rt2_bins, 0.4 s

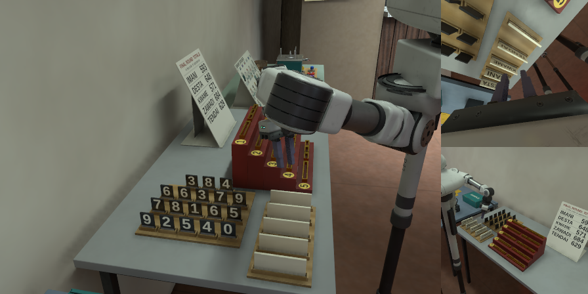R 480 -115 193, -12 22 -97, -86 -51 -1, 26. Base. Camera 627 780 664, 3 -90 -43, -100 -1 -4

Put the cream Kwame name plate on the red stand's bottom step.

0 130 152 116 133 131 187 195 128 128 128
